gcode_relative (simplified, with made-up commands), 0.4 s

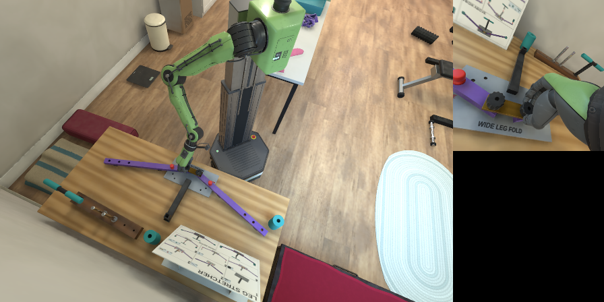R 228 -514 61, 0 1 -100, 43 -90 -1, 23, tips 8 27 124, 24 63 125, 5 66 125, -10 43 55. Base. Camera 731 -581 1139, -41 25 -88, 43 90 5

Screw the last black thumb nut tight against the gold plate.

G91 G1 X0.0 Y0.0 Z0.0 A0.0 B0.0 C0.0 S27.1
M100 (thumb) -19.9 -38.0 15.3
M100 (index) 4.1 16.7 5.2
M100 (middle) 0.4 20.1 7.4
